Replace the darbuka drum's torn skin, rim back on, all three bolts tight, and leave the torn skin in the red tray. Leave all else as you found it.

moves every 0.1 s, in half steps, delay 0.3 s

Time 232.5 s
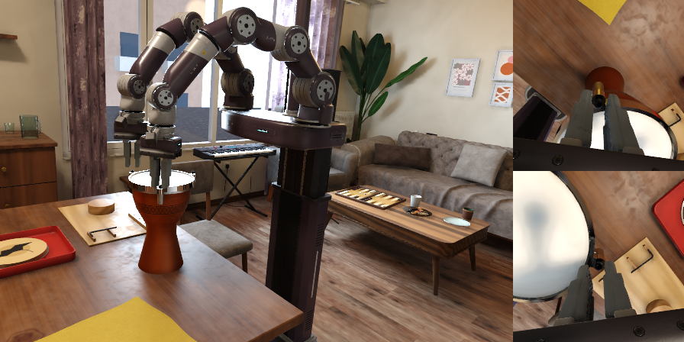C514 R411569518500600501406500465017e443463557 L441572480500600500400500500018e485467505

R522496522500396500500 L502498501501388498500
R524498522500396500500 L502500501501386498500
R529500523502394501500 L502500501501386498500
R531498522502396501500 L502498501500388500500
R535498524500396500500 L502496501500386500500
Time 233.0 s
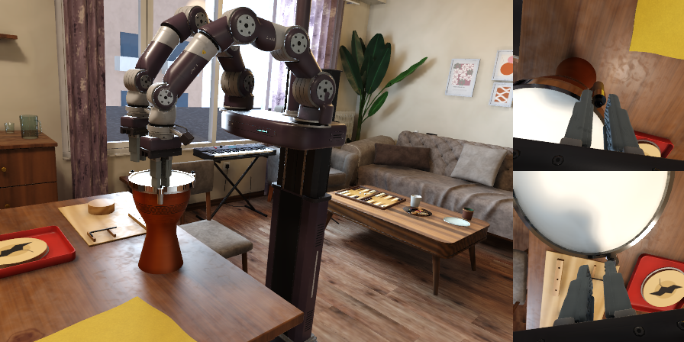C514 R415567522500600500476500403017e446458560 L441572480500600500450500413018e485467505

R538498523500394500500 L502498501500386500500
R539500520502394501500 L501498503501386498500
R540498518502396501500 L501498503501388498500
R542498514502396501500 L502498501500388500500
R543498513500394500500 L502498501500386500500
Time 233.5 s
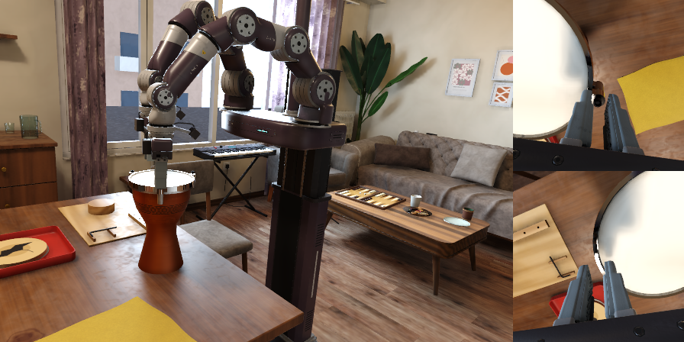C514 R424567527499600500566500425017e450454563 L441572480500600500550500413018e485467505

R545498509500396500500 L502498501500386500500
R545500505500394500500 L502498501500386500500
R545500502502396501500 L502498501500388500500
R542498498502396501500 L502498501500388500500
R541498495500396500500 L502498501500386500500
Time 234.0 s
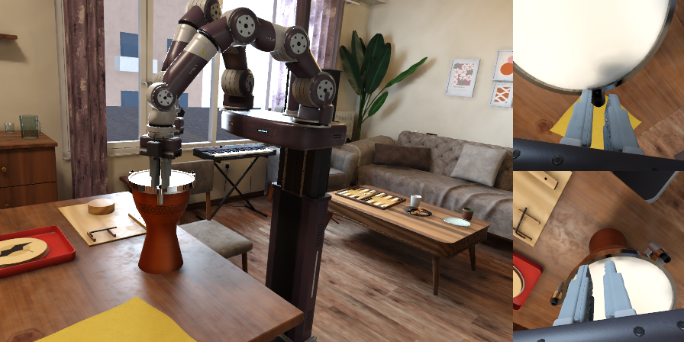C514 R435567530499600499599501512017e456451564 L441572481500600500600500500018e485467505

R542498494500396500500 L502498501500386500500
R541498493500396500500 L501498503500388500500
R537498491500394500500 L501498503500388500500
R533500491500394500500 L502498501500386500500
R528500490500396500500 L502498501500394500500
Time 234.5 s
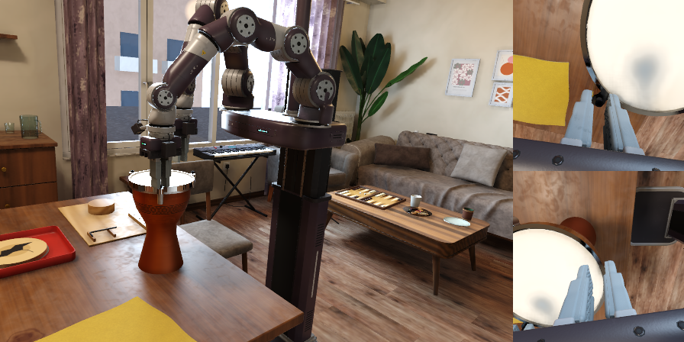C514 R446567529500600499547501588017e462450563 L441572480500600500551500586018e485467505

R525498491500396500500 L502498501500432500500
R523498492500394500500 L501498503500474500500
R515498494500396500500
R510498499500402500500
R504498500498438499500
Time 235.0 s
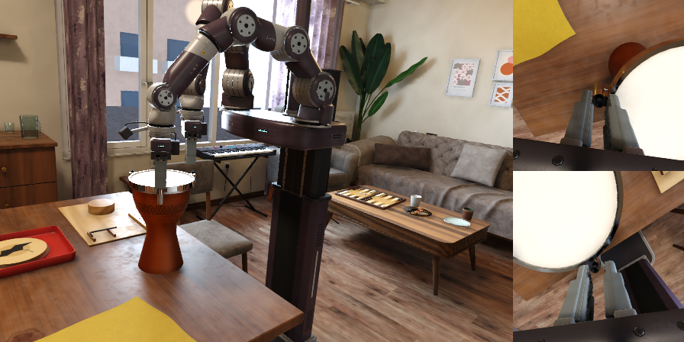C514 R453567526501600500453500588017e466450561 L441572480500600500471500596018e485467505

R502498501498476499500
hold
hold
R501508503499502502500
R500518504
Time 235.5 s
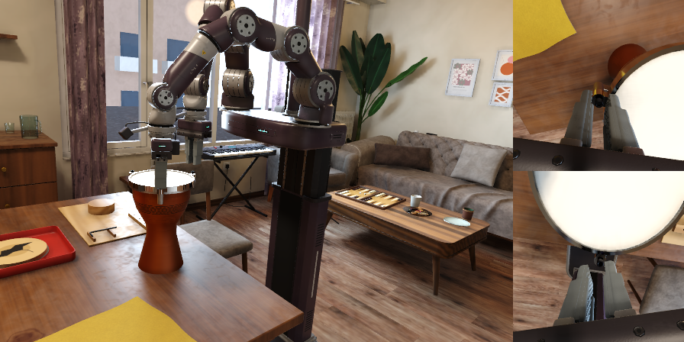C514 R455567525501600500413501549017e467450561 L441572481500600500471500596018e485467505

R502526505500502500500
R501530503500502500500
R501524503499502502500
R501514503
hold
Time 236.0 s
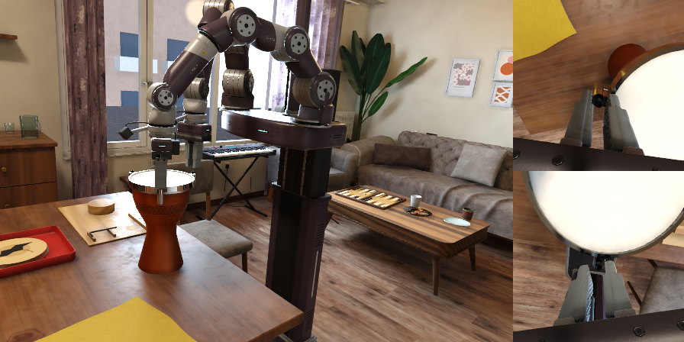C514 R455571526501600500413500550017e466453558 L441572481500600500472500596018e485467505

hold
R502498501500500500483 L502498501500500500482
hold
hold
R501500503
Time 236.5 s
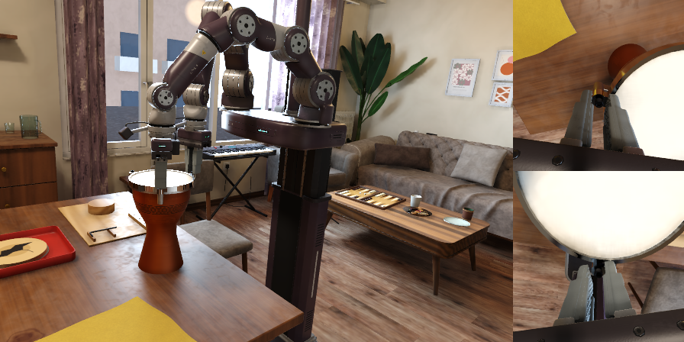C514 R455574526500600500414500550017e466455557 L441572481500600500472500596018e485467505

R501500503500508500500 L502498501500508500500
R501500503500546500500 L502498501500546500500
R501500503500588500500 L502498501499588502500
R501500503500610500500 L502498501499610502500
R501500503501614498500 L502498501499614502500
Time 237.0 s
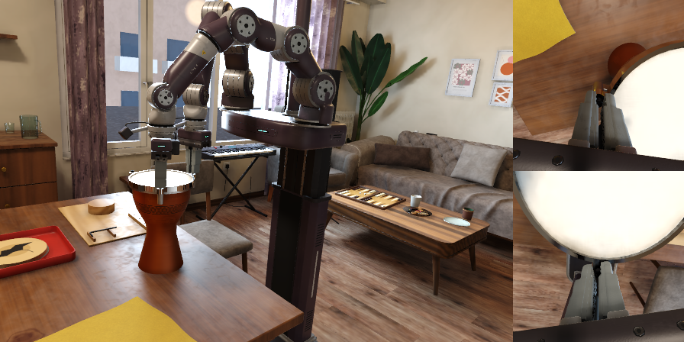C514 R455574526500600500421500562009e465455557 L441572481500600500485500599009e485467505

R501500503501614498500 L502498501497614501500
R501500503500612500500 L502498501497614501500
R501500503500612500500 L502498501500614500500
R501500503501614498500 L502500501500614500500
R501500503501614498500 L502498501499614502500
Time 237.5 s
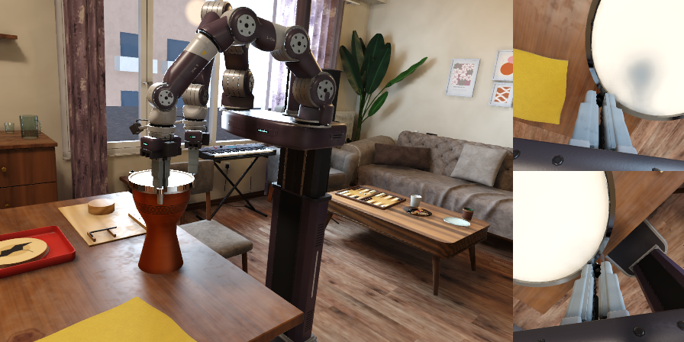C514 R455574526500600500512500599009e465455557 L441572481500600500577500564009e485467506

R501500503501612498500 L502498501499612502500
R501500503501612498500 L502498501499612502500
R503500504501614498500 L502498501499614502500
R503500504501614498500 L502500501497614501500
R503500504501614498500 L502500501497614501500
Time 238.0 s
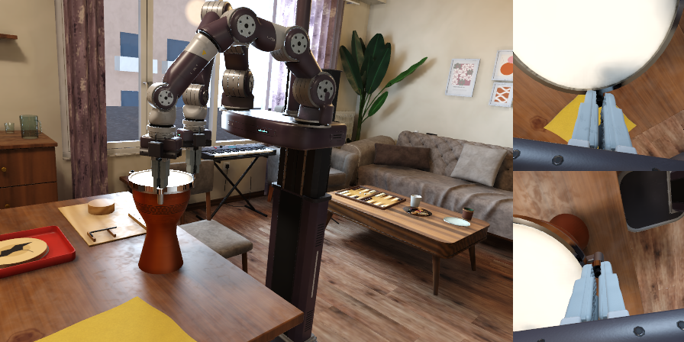C514 R455574525500600500592500540009e465455557 L441572481500600501594500466009e485467505

R503500504501612498500 L502498501499612502500
R503500504501614498500 L502498501500614500500
R503500504501614498500 L502498501499614502500
R503500504500614500500 L502498501499614502500
R503500504500614500500 L502500501497614501500
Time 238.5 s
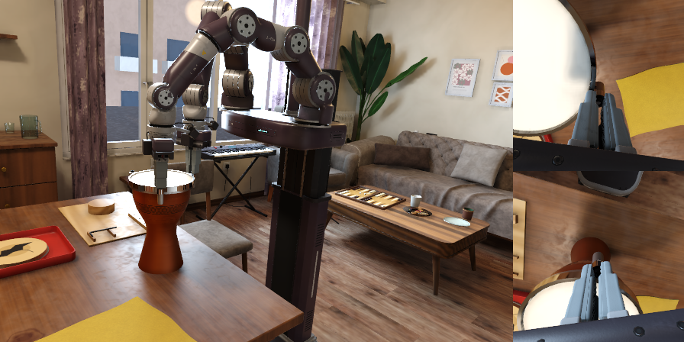C514 R455574525500600500580500441009e465455557 L441572481500600501518501402009e485467505

R503500504499614497500 L502500501497614501500
R504500502499614497500 L502498501499614502500
R504500502500614500500 L502498501499614502500
R504500502500612500500 L502498501499612502500
R504500502498614499500 L502498501499614502500
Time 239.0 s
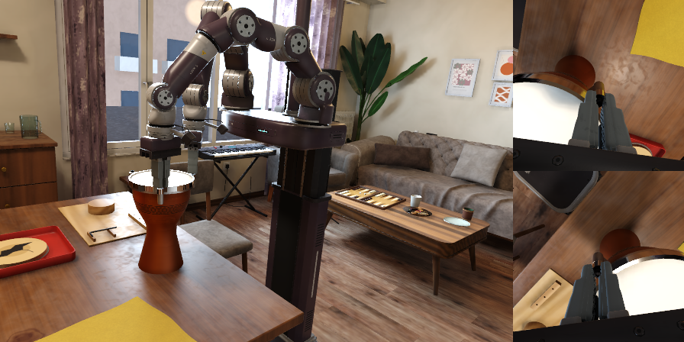C514 R455574526500600500488500401009e465454557 L441572481500600501424501436009e485467505

R504500502498612499500 L502498501499612502500
R504500502501612498500 L502498501499612502500
R504500502501614498500 L502498501499614502500
R502500501500606500500 L503498499499606502500
R502500501500568500500 L503498499499568502500
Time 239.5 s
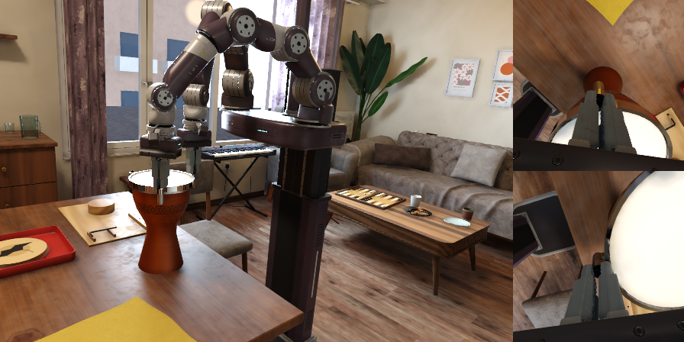C514 R455574526500600500408500460009e465454557 L441573481501600500406501533009e485467506

hold
hold
hold
R502500501499454502510 L502498501500452500510
R502500501499408502508 L502498501500406500509
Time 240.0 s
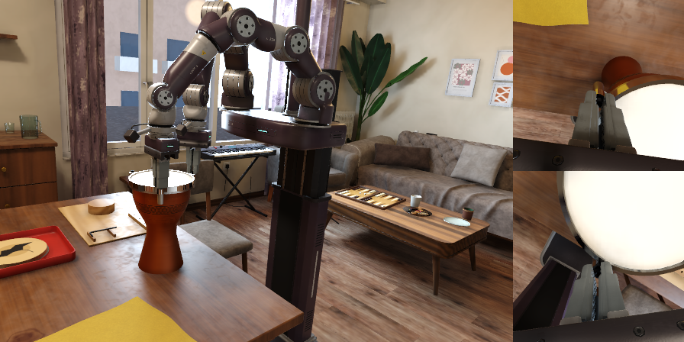C514 R455574526500600500400500509009e465455557 L441573481500600500434500575009e485467506

R502500501500388500500 L502498501500388500500
R502498501500386500500 L502500501500386500500
R502498501500386500500 L502500501501386498500
R501498503500386500500 L501498503501386498500
R501498503500386500500 L501498503500386500500
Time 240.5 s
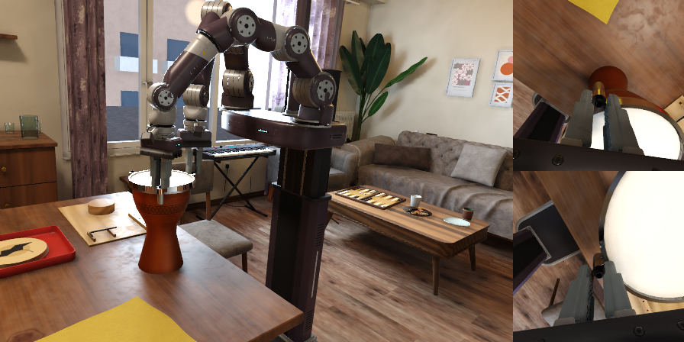C514 R455574526500600500420500439017e465455557 L441573480500600500401500510018e485467506

R502498501499388502500 L501498503500388500500
R502498501499388502500 L502498501501388498500
R502498501500386500500 L502498501501386498500
R501498503500386500500 L502498501501386498500
R501500503499386502500 L501498503500386500500
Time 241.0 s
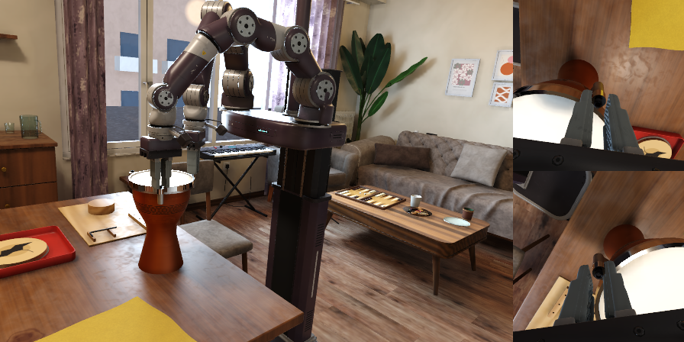C514 R455574526500600499512499401017e465454557 L441573481500600500441500419018e485467505

R501500503501386503500 L501498503500386500500
R502498501502386501500 L501498503501388498500
R502498501500388500500 L502498501501388498500
R502498501500388500500 L502498501500386500500
R501498503499388502500 L502498501500386500500
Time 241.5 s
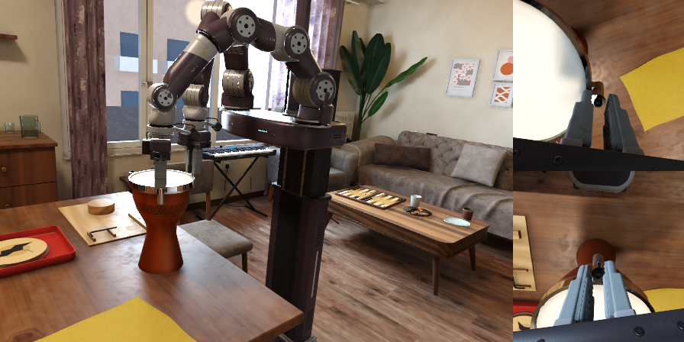C514 R455574526500600500592500461017e465455557 L441573481500600500540500408018e485467505

R501498503499386502500 L501498503500386500500
R501498503501386503500 L501498503500386500500
R502498501501384503500 L501498503500386500500
R502500501500386500500 L502498501500388500500
R501500503500386500500 L502498501500386500500
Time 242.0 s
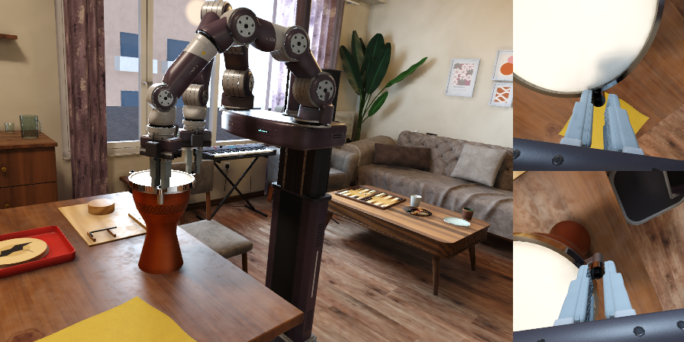C514 R455574526500600500580500560017e465455557 L441573481500600500599500489018e485467506

R501498503499388502500 L502498501502388501500
R501498503499388502500 L501498503502388501500
R502498501500386500500 L502498501501386498500
R502498501500386500500 L502498501501386498500
R501500503499386502500 L502498501500386500500
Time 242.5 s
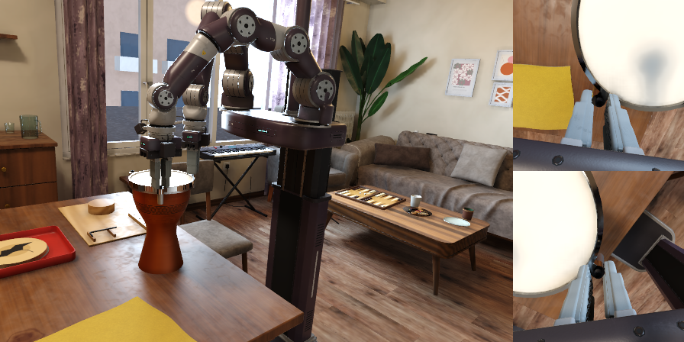C514 R455574526500600500489500599017e465455557 L441573480499600500560500580018e485467505

R501500503499394502500 L501498503500394500500
R502498501500434500500 L501498503500432500500
R502498501500476500483 L501498503500476500482
R501498503500500500500 L502498501498502499500
R501498503500516500500 L502500501498516499500
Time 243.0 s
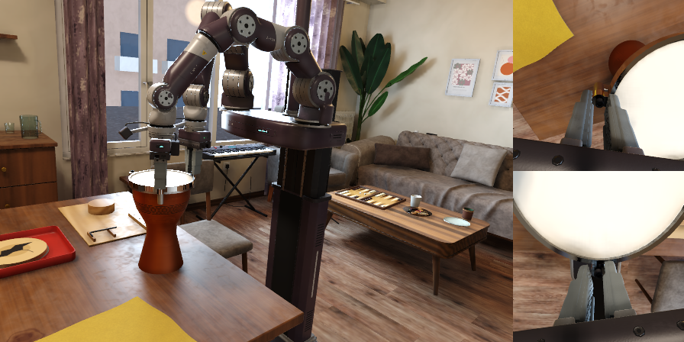C514 R455574526500600500414500552017e465455557 L441573480500600500473500596018e485467505

R501498503500554500500 L502500501500552500500
R502498501500590500500 L502500501500590500500
R501498503500610500500 L502500501499610502500
R501498503500614500500 L502500501499614502500
R501498503500612500500 L502500501499614502500
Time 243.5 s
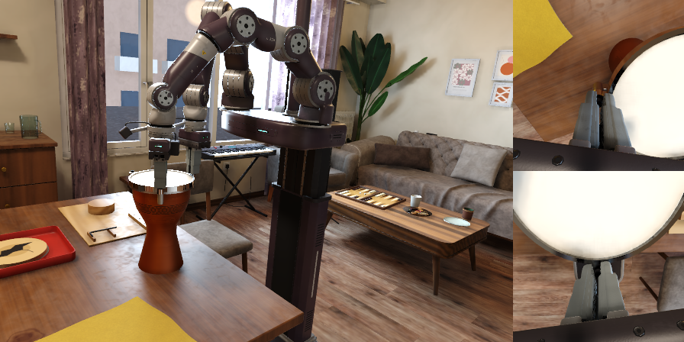C514 R455574526500600500437500577008e465455557 L441573481500600500506500600008e485467505

R501498503501612498500 L501500498500614500500
R501498503501612498500 L501500498499614502500
R501498503500614500500 L500500500499614502500
R501498503500614500500 L500500500497614501500
R503498504501612498500 L501500498497612501500
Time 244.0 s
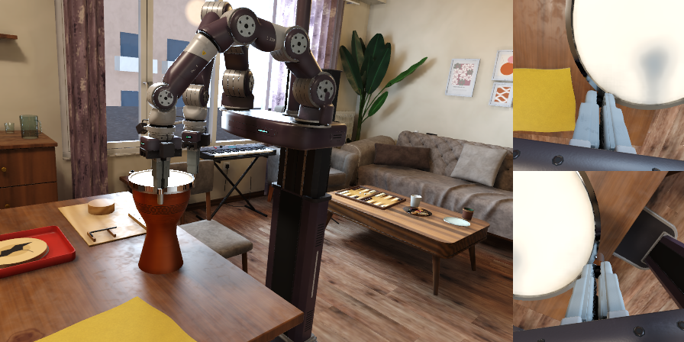C514 R455574526500600500534500594008e465455557 L441573481500600501589500545008e485467505

R503498504501612498500 L501500498499614502500
R503498504501614498500 L500500500499614502500
R503498504501612498500 L500500500499614502500
R503498504499612497500 L500500500499614502500
R503498504499614497500 L500500500499614502500
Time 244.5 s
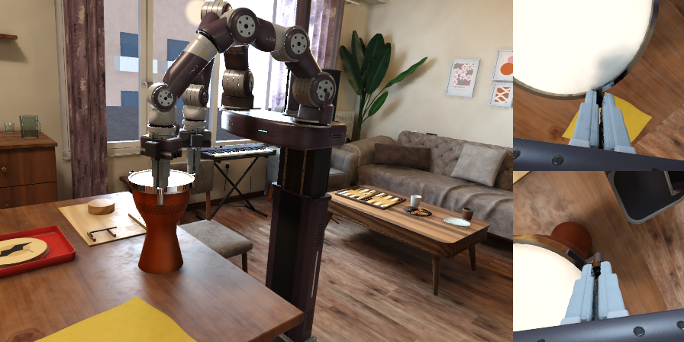C514 R455574526500600500598500517008e465455557 L441573481500600501584500446008e485467505

R503498504501614498500 L500500500498614504500
R503498504501612498500 L500500500498614504500
R504498502501612498500 L500500500499614502500
R504498502501612498500 L500500500499614502500
R504498502498612499500 L500500500499614502500
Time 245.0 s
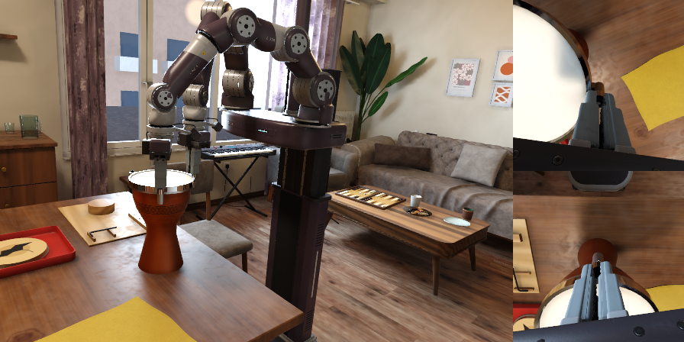C514 R455574526500600500565500424008e465455557 L441573481500600501496501400008e485467505

R504498502498614499500 L500500500499614502500
R504498502499614497500 L500500500498612504500
R504498502501612498500 L500500500498612504500
R504498502500612500500 L500500500499612502500
R504498502500612500500 L500500500499614502500
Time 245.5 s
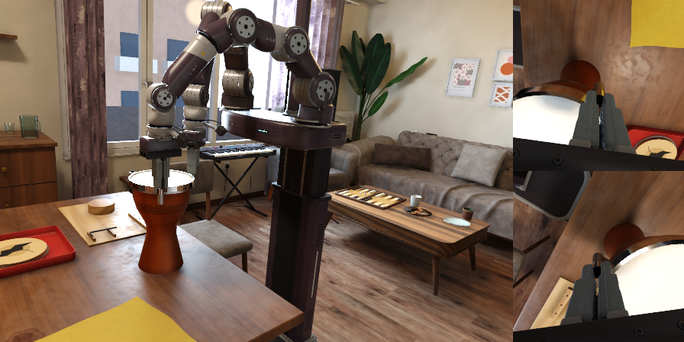C514 R455574526500600500467500406008e465455557 L441573481501600501412501453008e485468505

R502498501498612499500 L500500500498614504500
R502498501499612497500 L502500501498614504500
R502498501499606497500 L502500501499606502500
R502498501500566500500 L502500501500568500500
R501498503500524500500
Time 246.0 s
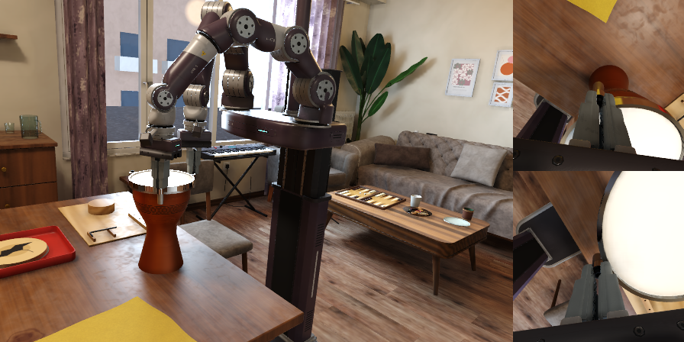C514 R455575526500600500402500480008e465455556 L441573481500600500415500552008e485468505

R501498503500504500500
hold
hold
R502498501502454501510 L502498501500454500510
R502498501501406503509 L502498501500408500500
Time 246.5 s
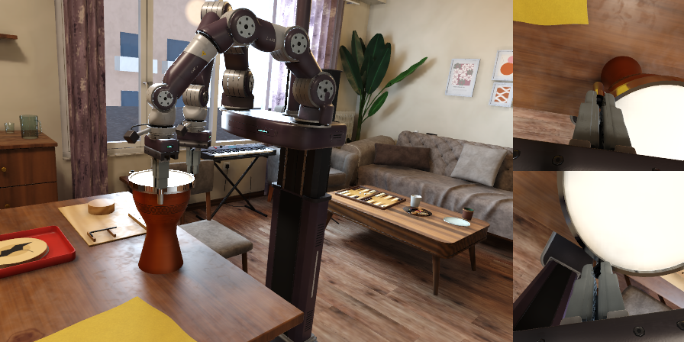C514 R455575526500600500400500510008e465455556 L441573481500600500434500575008e485468505

R502498501499388502500 L502500501500388500500
R501498503500388500500 L502498501501386498500
R501498503500386500500 L502498501501386498500
R502498501500386500500 L501498503499386497500
R502498501499386502500 L501498503499386497500
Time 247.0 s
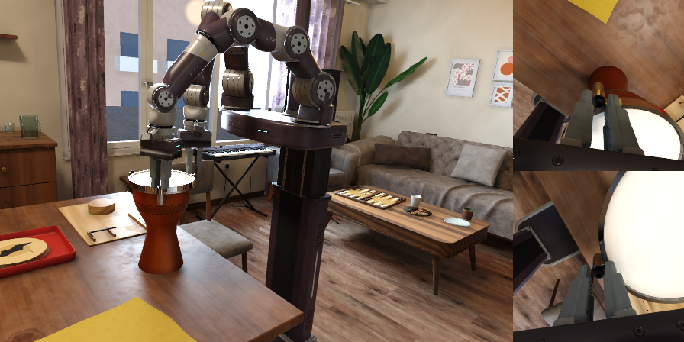C514 R455574526500600500420500440017e465455556 L441573480500600500401500510018e485468505

R501500503499386502500 L501498503500386500500
R501500503500388500500 L502498501500388500500
R501498503502388501500 L502498501501388498500
R502498501502386501500 L502498501501388498500
R502498501500386500500 L501498503500386500500
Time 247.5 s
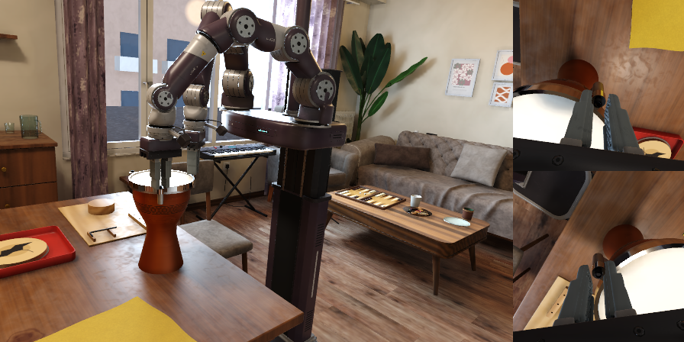C514 R455575526500600499512499401017e465455557 L441573480500600500441500419018e485468505

R502498501500388500500 L501498503500386500500
R501498503499386502500 L501498503501386498500
R501500503499386502500 L502498501501386498500
R501500503499386502500 L502498501500386500500
R502498501500388500500 L502498501500388500500
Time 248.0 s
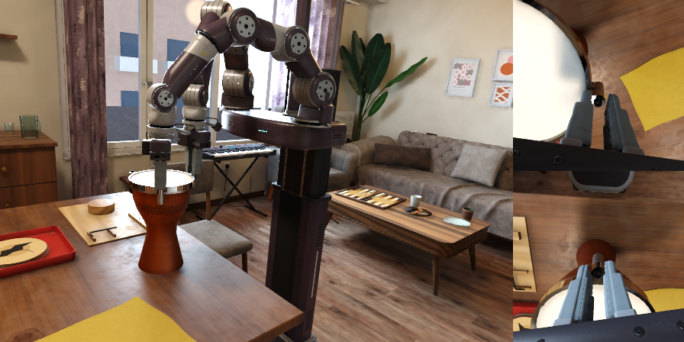C514 R455574526500600500592500461017e465455557 L441573481500600500540500408018e485468505

R502498501502386501500 L501498503500386500500
R501498503501386503500 L501498503500386500500
R501498503499386502500 L501498503500386500500
R501498503500386500500 L502498501501386498500
R502500501500386500500 L502498501501388498500
